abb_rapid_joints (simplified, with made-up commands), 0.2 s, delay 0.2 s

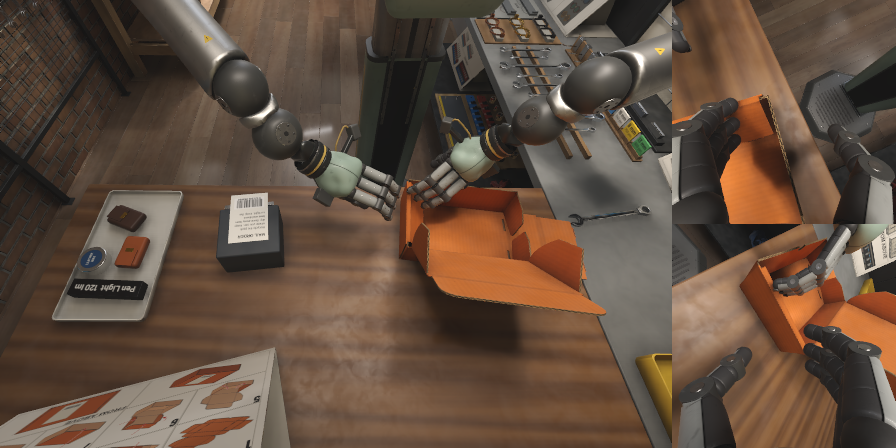R joints 90 69 -114 116 -28 18 81, 472 -162 114, 12 74 -67, 50 53 68, 58, tips 0 -46 145, 23 30 147, 0 30 147, -23 31 146. L joints 82 32 -102 113 -51 5 137, 384 -31 74, -20 -50 -85, -86 51 -10, 100, tips 0 60 145, 23 -58 147, 0 -58 147, -23 -58 147. Torso joints 787. Base. Camera 814 -270 612, -52 4 -86, 6 100 2
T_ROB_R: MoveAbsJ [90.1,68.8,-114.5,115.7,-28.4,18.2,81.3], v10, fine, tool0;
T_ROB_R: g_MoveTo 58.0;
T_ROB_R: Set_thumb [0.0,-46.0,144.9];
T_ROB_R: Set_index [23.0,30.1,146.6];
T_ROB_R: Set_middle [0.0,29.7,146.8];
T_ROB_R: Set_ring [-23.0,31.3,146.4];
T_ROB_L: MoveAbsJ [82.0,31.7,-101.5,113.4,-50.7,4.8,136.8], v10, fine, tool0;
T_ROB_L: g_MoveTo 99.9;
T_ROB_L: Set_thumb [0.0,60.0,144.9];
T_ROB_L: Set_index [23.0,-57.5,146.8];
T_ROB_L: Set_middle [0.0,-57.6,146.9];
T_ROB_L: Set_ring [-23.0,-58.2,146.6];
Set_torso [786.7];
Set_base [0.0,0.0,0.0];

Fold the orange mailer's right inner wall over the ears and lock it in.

T_ROB_R: MoveAbsJ [93.2,64.2,-114.3,116.0,-33.0,13.5,72.1], v100, fine, tool0;
T_ROB_R: g_MoveTo 34.7;
T_ROB_R: Set_thumb [0.0,-28.2,144.9];
T_ROB_R: Set_index [23.0,23.2,146.5];
T_ROB_R: Set_middle [0.0,22.9,146.8];
T_ROB_R: Set_ring [-23.0,23.5,146.3];
T_ROB_L: MoveAbsJ [81.9,30.4,-102.2,111.6,-52.5,5.8,138.4], v50, fine, tool0;
T_ROB_L: g_MoveTo 102.7;
T_ROB_L: Set_index [23.0,-37.8,148.7];
T_ROB_L: Set_middle [0.0,-60.5,146.8];
T_ROB_L: Set_ring [-23.0,-58.5,147.0];
